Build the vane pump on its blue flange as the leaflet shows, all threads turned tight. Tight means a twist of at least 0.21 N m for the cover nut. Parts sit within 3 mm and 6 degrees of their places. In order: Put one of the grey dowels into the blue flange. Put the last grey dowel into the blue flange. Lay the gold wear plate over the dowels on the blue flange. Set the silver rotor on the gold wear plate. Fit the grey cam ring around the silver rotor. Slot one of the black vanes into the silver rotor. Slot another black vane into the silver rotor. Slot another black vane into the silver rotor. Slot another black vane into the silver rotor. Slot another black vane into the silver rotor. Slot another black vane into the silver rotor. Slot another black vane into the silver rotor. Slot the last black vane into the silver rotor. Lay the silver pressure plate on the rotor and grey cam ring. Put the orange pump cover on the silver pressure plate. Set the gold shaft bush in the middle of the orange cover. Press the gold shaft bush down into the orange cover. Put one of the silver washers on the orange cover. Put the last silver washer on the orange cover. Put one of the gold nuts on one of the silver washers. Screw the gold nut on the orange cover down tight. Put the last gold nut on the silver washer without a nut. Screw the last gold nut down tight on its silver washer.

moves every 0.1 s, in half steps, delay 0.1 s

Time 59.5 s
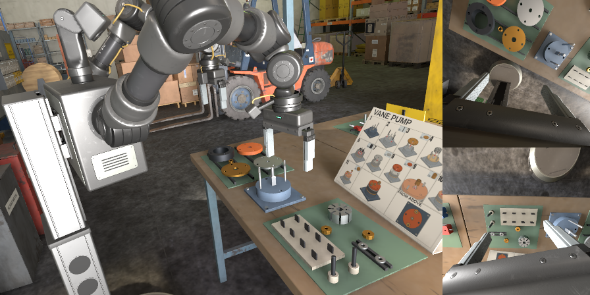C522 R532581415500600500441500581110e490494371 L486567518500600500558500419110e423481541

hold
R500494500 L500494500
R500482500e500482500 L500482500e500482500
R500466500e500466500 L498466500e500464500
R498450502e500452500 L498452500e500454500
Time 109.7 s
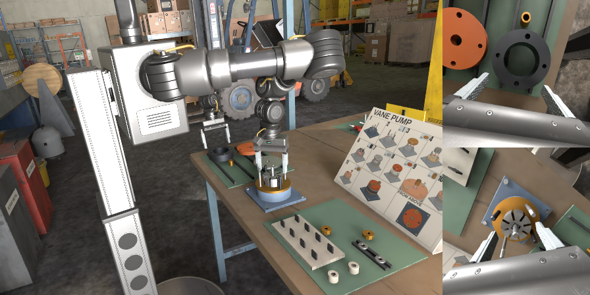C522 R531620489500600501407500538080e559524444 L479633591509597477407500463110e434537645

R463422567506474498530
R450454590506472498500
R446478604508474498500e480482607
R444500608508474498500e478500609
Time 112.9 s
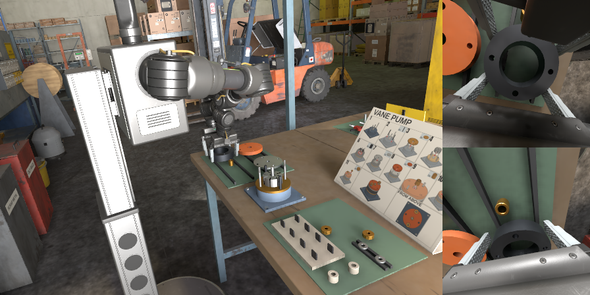C522 R487642571491597522407500463110e525547511 L479642588509597478407500463110e437543643

R489500528e484510511 L511500472
Re488512508
hold
hold
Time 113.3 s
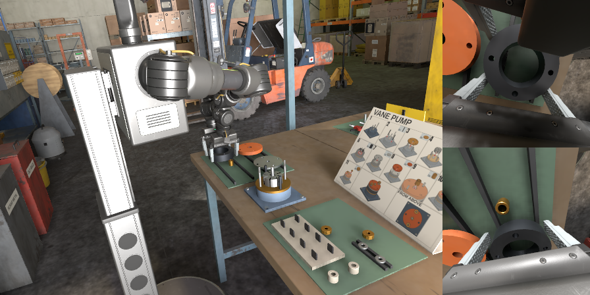C522 R487642571492598519407500463110e524547512 L479642588508598481407501463110e439543642

R489494528 L511494472
R489486528 L511486472
R491468524 L513470469
R493450518 L514450463
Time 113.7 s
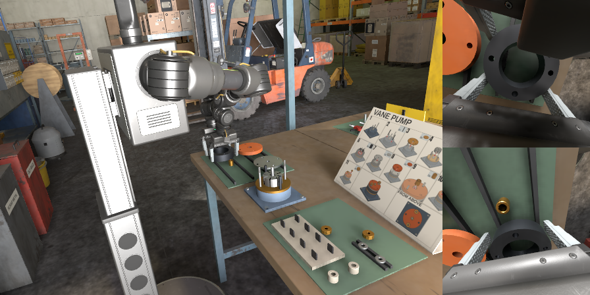C522 R487642571492598518407500462110e523547512 L480642589508598481407500462110e439543642

R498434502 L520436447
R505428486 L527430431e539464486
R515430471 L537432417e555460478
R521438463 L544438408e563468470
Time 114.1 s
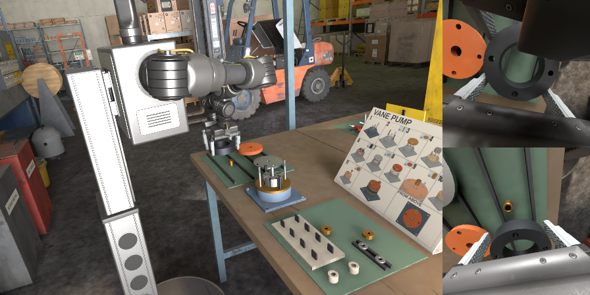C522 R489631566493598518407500463110e528541510 L482631583508598482407501462110e443537641

R526446457 L548446402
R526450453 L548450400
R524454453 L546454398
R524458451 L546458396
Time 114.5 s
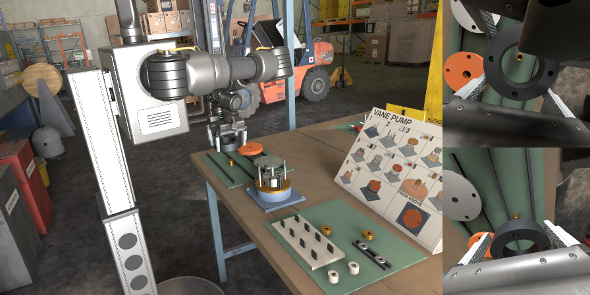C522 R498621551493598519407500463110e542532496 L491622568507598482407500462110e461530631

R526464449e545478430 L548462394
R528466447e545476424 L550464394
R528468449 L550466394
R528470447 L550468394e557490438
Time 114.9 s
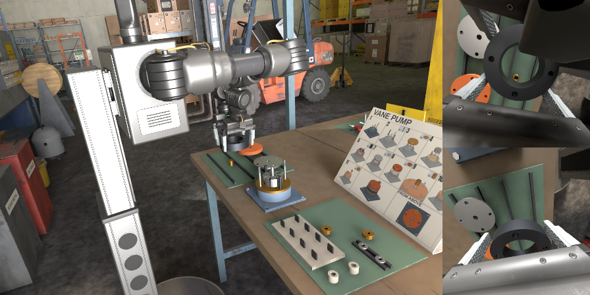C522 R506617535493598519407500463110e550528481 L498617553507598482407500463110e475527619

R528470447 L550468392e553486434
R526474447 L550470392e549488434
R526478445 L548474392
R528476447 L550472392
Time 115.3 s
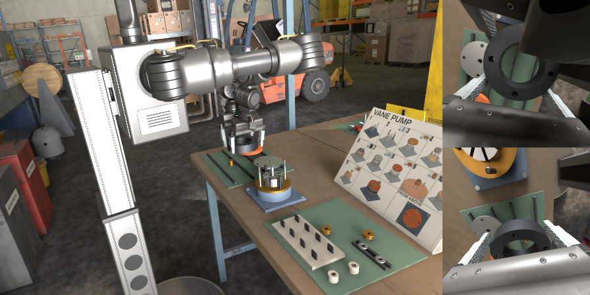C522 R513613522493598519407500463110e555525469 L506614539506598482407499463110e483525608

R528478447 L550474392
R528480447 L550474392
R528482445 L550476392
R528482445 L550478392
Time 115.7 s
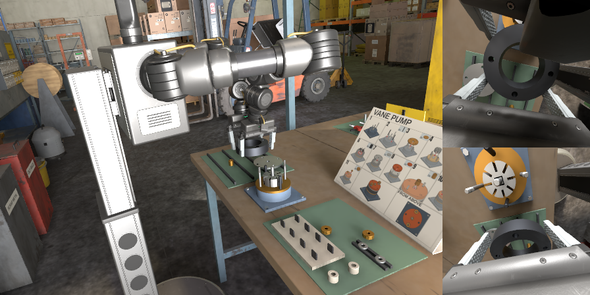C522 R521611506493598519407500463110e559523449 L514612524506598483407499463110e491524593

R528484445e496494394 L550478392e521498423
R526486447 L550480392e521496423
R524490451 L548482398e517500427
R522492459 L544484404e513502434
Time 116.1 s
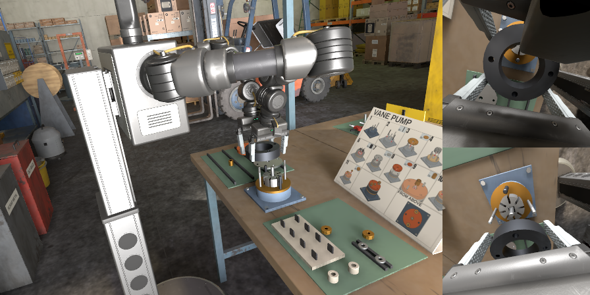C522 R530610489493598519407500464110e558522423 L523611506506598483407499464110e497523572

R513496473 L535488417
R507498484 L529492429
R498500502 L520494447486498493500
R491502516 L514496461
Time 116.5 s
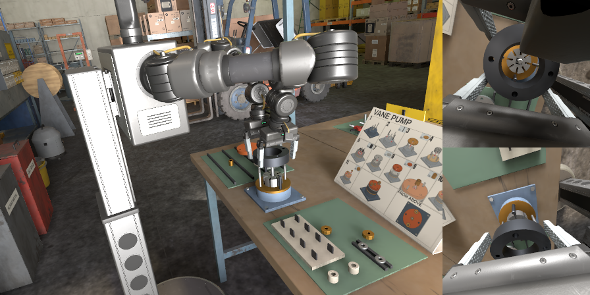C522 R535611480493598519407500464110e555523413 L528611498506598483407499464110e498524564

hold
R487494526
hold
hold
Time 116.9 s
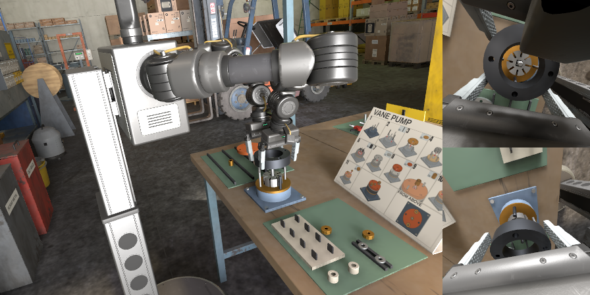C522 R535612480493598519407500464110e555524411 L528613497506598482407499463110e498525562

R485496523514498505500 L505488468492498494500
R483500523516496505500 L505490468494496494500
R483504523 L505496468
R485506523 L507500468
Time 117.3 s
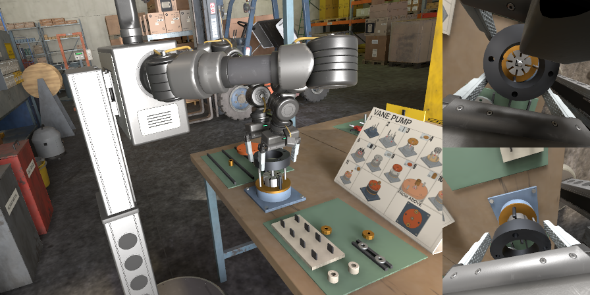C522 R535613479493597521407501463110e554525409 L528613497506599485407500462110e499525560

R485512525 L507508470488498494500
R485520525 L507516472
R485526525 L509524472
R487532526 L509528470
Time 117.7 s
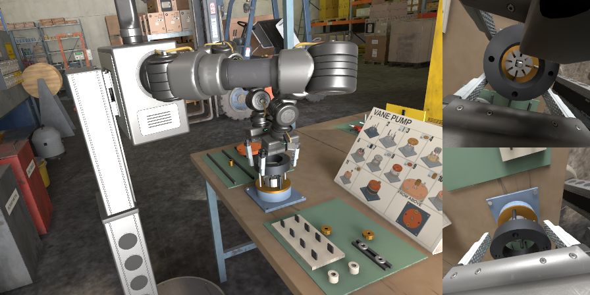C522 R535618480493597521407501462110e554528409 L528618497506599485408500462110e499528559

R485532525 L507530470
R485532525 L507530470
R485532523 L505530474
R487532520 L505530476
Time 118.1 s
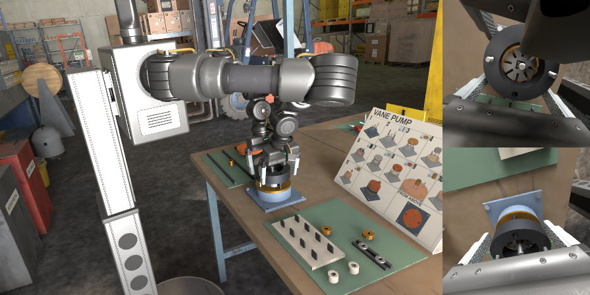C522 R535627479493597521407501462110e554534410 L528626497506599485408500462110e498534558

R489526516 L505524480
R492520512510498504500e494514490 L503516482
L503504484
hold
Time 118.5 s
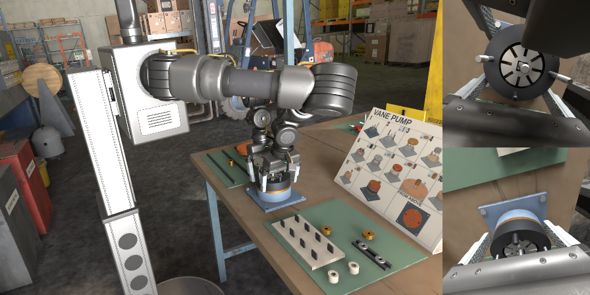C522 R535633480492597523408501462110e553539410 L528633497507598483408500462110e498539559

R492498512 L503494484
hold
hold
R496498498 L496494498
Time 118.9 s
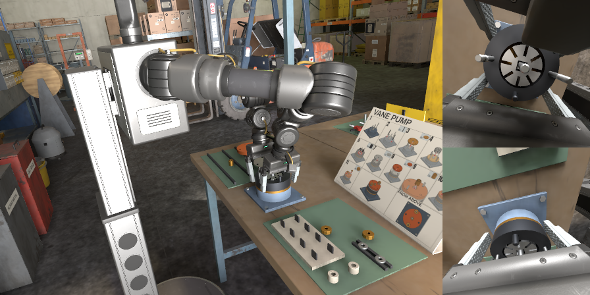C522 R535633480491597524408501462110e553538409 L528633497507598483408500462110e498540559

R503498484 L492494510
R503498482 L492494512e499492528
L494496508
L498498502
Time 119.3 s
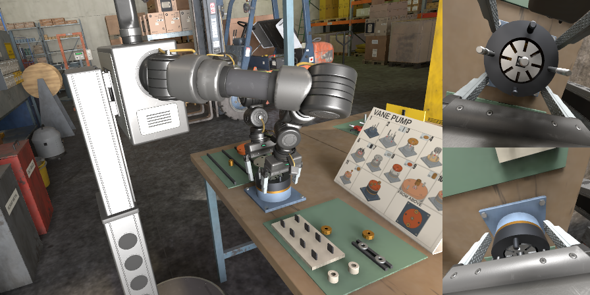C522 R535633477490596525408501462110e552539405 L526632498509598480408501462110e498539563

hold
hold
hold
R500482500 L500482500
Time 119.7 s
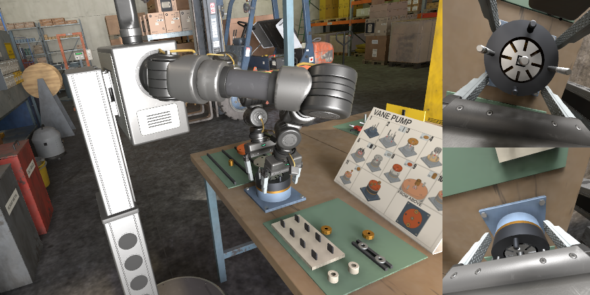C522 R535633477490596526408501462110e552539405 L526632498509598480408501461110e498539563

R500464498 L500466502
R500450496498500500500 L501456514
R503452484494500498460 L501460532
R510474454488500496460 L503474564
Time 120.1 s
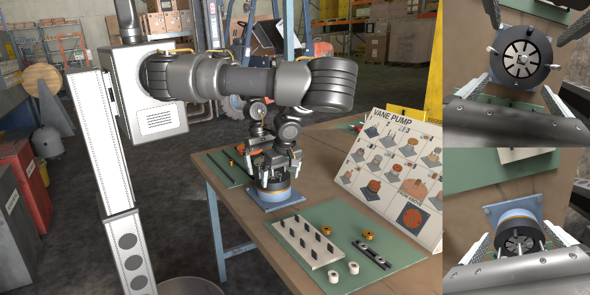C522 R536624476491597524408501462104e552533403 L527624501509598480408501461110e498534567

R517502423482500493460 L504494594498502500500
R520526399478498493460e480496455 L505510614
R522538389478498493460e474500451 L507518618e474500595
R522546393480500491460e474508453 L507522616498500500500e471500587
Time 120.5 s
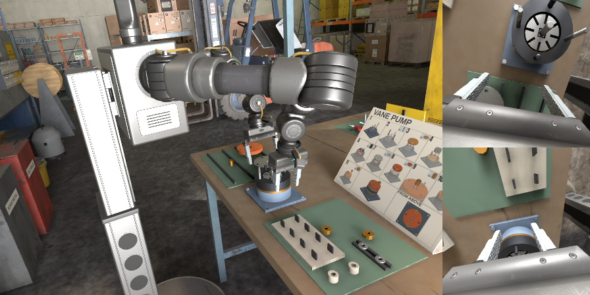C522 R539626460495599513408500461054e549532397 L528625519509597479407501462110e495533581

R520548403480500491471 L505524614
R513544430484500493500 L503530616
R507532466490500496500 L505534614498502500500
R502518490494500498500 L508538610
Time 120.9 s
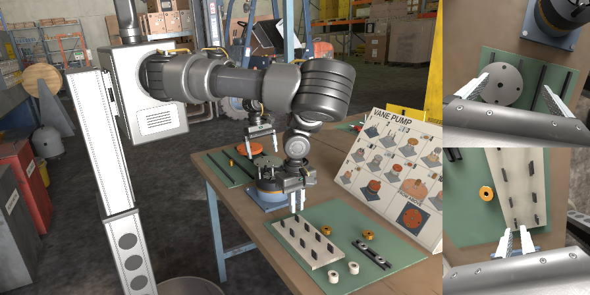C522 R543636443500600501408500461018e544535390 L529631545509597478407500463110e486535602

L506540598
L503536566
L501528534500500500500
L500516510
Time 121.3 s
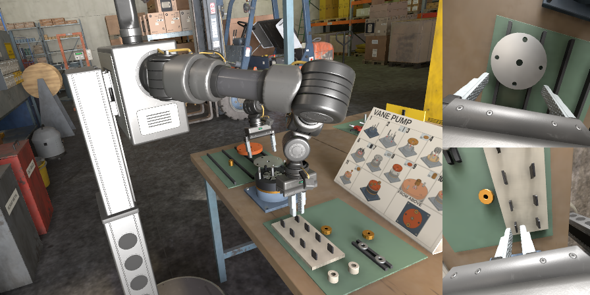C522 R543637443500600500408500461018e545535391 L530638559509597477407500463110e482538608

hold
hold
hold
hold
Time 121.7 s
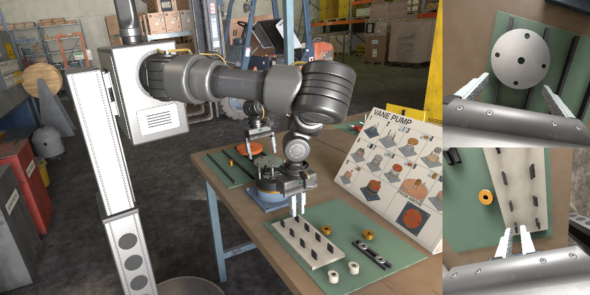C522 R543637443500600500408500461018e545535391 L530639560509597477407500463110e481540609

hold
R500506500500502500500
R500510502500504500500
R500514502
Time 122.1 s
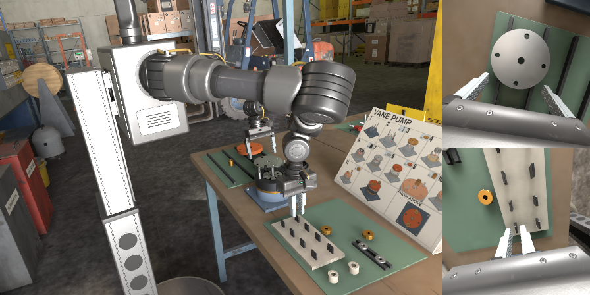C522 R543638443500600500408500461018e545536391 L530639560509597477407500463110e481540609

R500514502
hold
hold
R500500500
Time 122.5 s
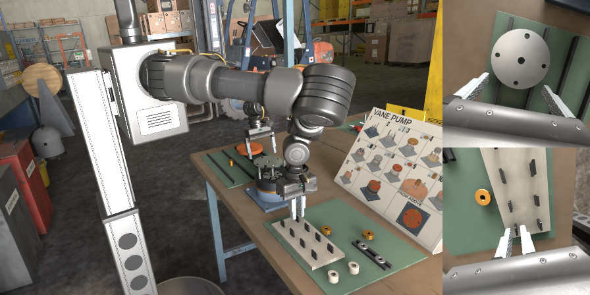C522 R543640443500600500407500462018e545537392 L530639560509597477407500463110e482540609

R500500500500500500482
hold
hold
hold
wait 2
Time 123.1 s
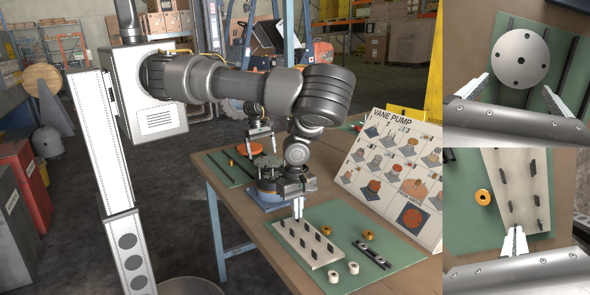C522 R543640443500600500407500462003e545537392 L530639560509597477407500463110e482540609

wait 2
R500484500
R498462502
R495434514
R493414530
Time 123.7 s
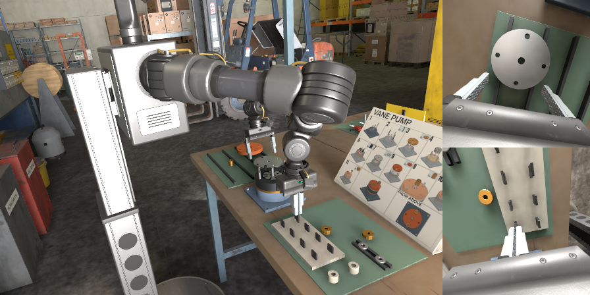C522 R543635443500600500407500462003e545535391 L530639560509597477407500463110e482540609

R488412556e530448547
R483420579
R480434597
R478448605e545448622
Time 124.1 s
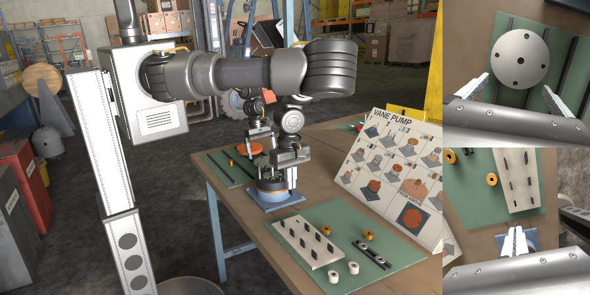C522 R540617458500600500407500462003e552524404 L530639560509597477407500463110e482540609

R474466607e539448632
R474478605
R479498585
R488512560
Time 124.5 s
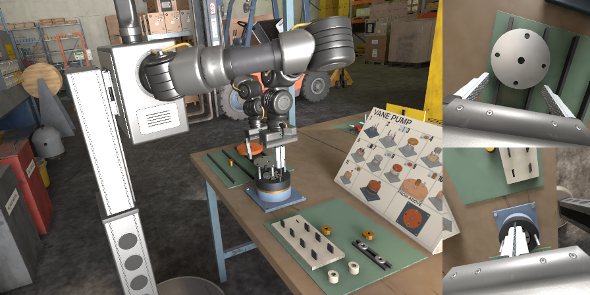C522 R535612477500600499407500462003e558517424 L530639560509597477407500463110e482540609

R495528528502502500500
R498534508
R500524498
hold
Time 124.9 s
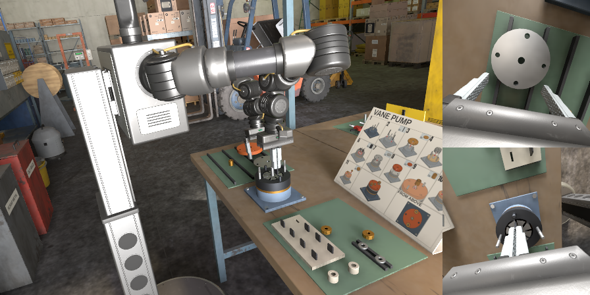C522 R534617482500600500407500463003e559521434 L530639560509597477407500463110e482539609

hold
hold
hold
R500508500
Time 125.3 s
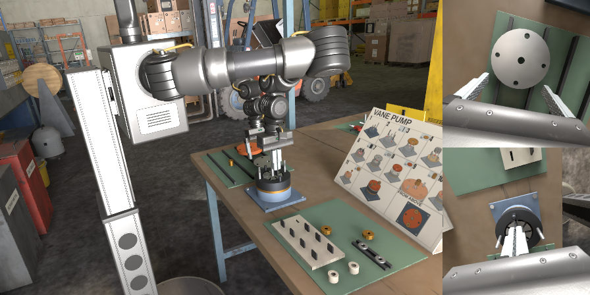C522 R534618482500600500407500463003e559522434 L530639560509597477407500463110e482539609

R500514500
R498518500
R498514500
R500510500
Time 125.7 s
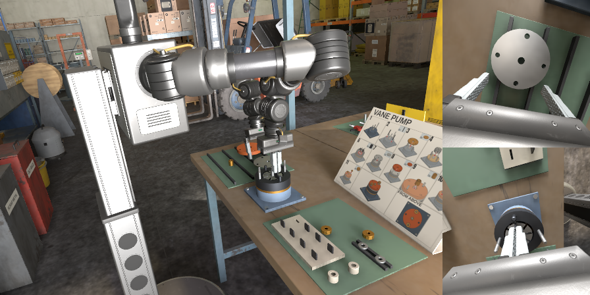C522 R534621482500600500407500463003e559525434 L530639560509597477407500463110e482539609

hold
R500500500
hold
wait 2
R498508500
